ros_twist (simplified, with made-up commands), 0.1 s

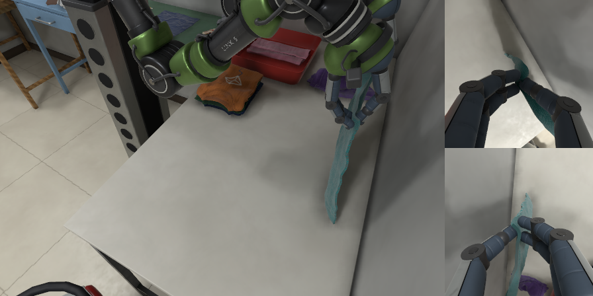R 665 -265 352, 31 -1 -95, -94 -15 -31, 0, tips 0 -9 147, 12 7 149, -12 8 147. L 674 -42 352, 31 -1 -95, 72 -65 24, 0, tips 0 9 144, 12 -6 145, -12 -5 147. Base. Camera 604 -670 659, -28 59 -76, 90 43 0

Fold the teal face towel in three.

right_twist: {linear: {x: -0.109, y: 0.001, z: -0.081}, angular: {x: 0.03, y: -0.10, z: -0.01}}
right_gripper: {position: 0.000}
right_thumb: {thumb_x: 0.000, thumb_y: 0.000, thumb_z: 0.000}
right_index: {index_x: 0.000, index_y: 0.000, index_z: 0.000}
right_middle: {middle_x: 0.000, middle_y: 0.000, middle_z: 0.000}
left_twist: {linear: {x: -0.120, y: 0.011, z: -0.075}, angular: {x: 0.01, y: -0.07, z: -0.02}}
left_gripper: {position: 0.000}
left_thumb: {thumb_x: 0.000, thumb_y: 0.000, thumb_z: 0.000}
left_index: {index_x: 0.000, index_y: 0.000, index_z: 0.000}
left_middle: {middle_x: 0.000, middle_y: 0.000, middle_z: 0.000}
cmd_vel: {linear: {x: 0.000, y: 0.000}, angular: {z: 0.00}}
